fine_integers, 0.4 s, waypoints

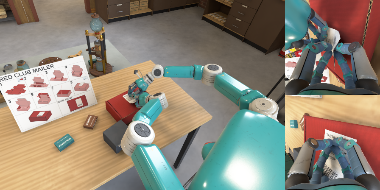R 656 -150 89, 38 61 -69, -63 -37 -68, 0, tips 0 -8 121, 8 0 123, 0 4 119, -9 0 123. L 586 -139 103, 74 -18 -65, -62 -54 -56, 7, tips 0 11 122, 9 0 121, 0 -9 121, -12 0 121. Base. Camera 155 420 861, 41 -57 -71, -76 -64 8
65589,-15018,8881,-21005,10193,-1043,0,0,-833,12143,839,0,12349,0,421,11872,-867,0,12297,58578,-13864,10286,-22777,13430,-11737,701,0,1130,12155,927,0,12101,0,-911,12119,-1231,0,12135,0,0,0

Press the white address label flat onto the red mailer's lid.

65546,-15088,8318,-21051,10202,-1022,167,0,-762,12042,290,0,12079,0,748,12015,-406,0,12045,58628,-13877,10245,-22781,13437,-11729,1028,0,1252,12283,1156,0,12211,0,-1139,12228,-1383,0,12238,6,0,-1
